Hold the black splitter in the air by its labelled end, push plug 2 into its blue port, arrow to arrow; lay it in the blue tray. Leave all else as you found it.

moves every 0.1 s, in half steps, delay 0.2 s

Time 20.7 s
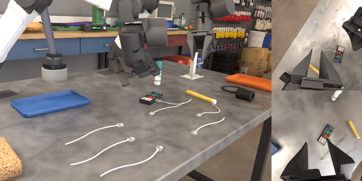C518 R506555448521587545595470513062 L550542436482586452409504542027

R537534498524566536500 L509602455496512507500
R528530497519554530500 L505584466495514502500
R522522499514540522500 L504564476496512501500
R513514500509524511500 L505538487496508499500
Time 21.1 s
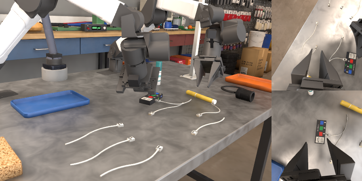C518 R513560447522585548596491473062 L552559428474585454412499547027

L503514491494504498500
R501504503
R501500503502500501500
hold
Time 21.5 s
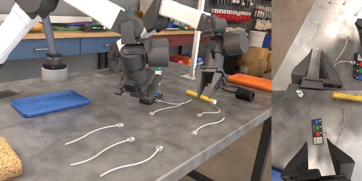C518 R515562447522584549591499459062 L553564426473584453414501551027

hold
L497508501
hold
hold
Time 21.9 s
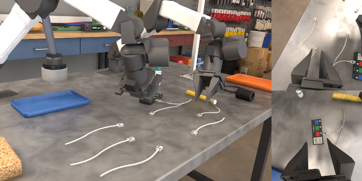C518 R515562447522584549591499459062 L553565426473584453414501551027

R501504503 L499506497
R502508505 L499508497
R506518508501500498500 L496516499503500499500
R508530509499498497500 L496526499
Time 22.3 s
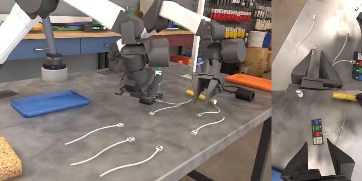C518 R515563448522584549591500460062 L553566426472584453414500551027

R506538508497498497500 L498532499503498499500
R502542505 L500534500503498499500
R499538502 L499532502
R500532500 L502526501
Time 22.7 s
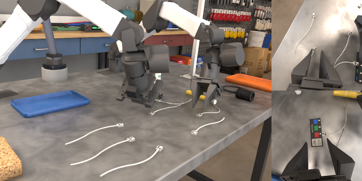C518 R516568449523584549592498460062 L552569426473585454414501551027

R500522500 L502518501
R501514498 L500514500
R501510498 L500510500
hold
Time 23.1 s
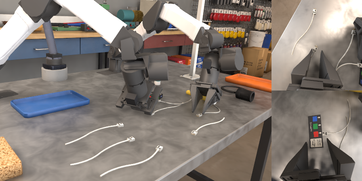C518 R516572449523584549592497460062 L552573426473585454414500551027

hold
R500506500498500499500 L502512501
L502516501
R501508498
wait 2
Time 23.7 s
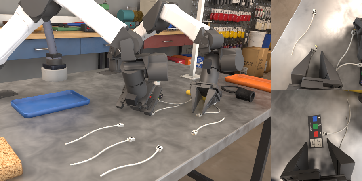C518 R516572449524584549592497461062 L552573426473584454414500551027

L502502501
L503492499
L505492498
L510498495
L508514496
L505522498
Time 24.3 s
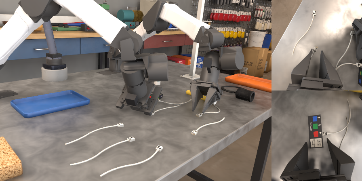C518 R516572449524584549592497461062 L552571426473585454414500551027

L501526503
hold
hold
R501506498498500499460 L504514501505500498472
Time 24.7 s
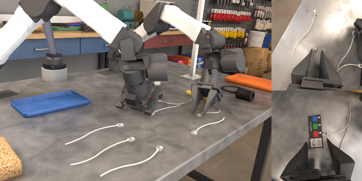C518 R516572449524584549592497461062 L553573425472584453414500551028

R501504498498500499460 L504510499
R501504498497500501460
R498504499497500501460 L509506499502498494500
hold
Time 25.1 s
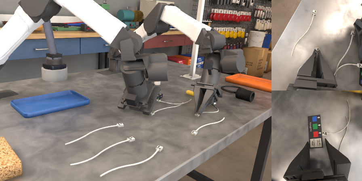C518 R516572449524584549592496461039 L552573425472584455414499551010

hold
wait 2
R498498499 L502496507
R498488499 L499478515504500495500
R497474497497498501500 L492448525503506492500
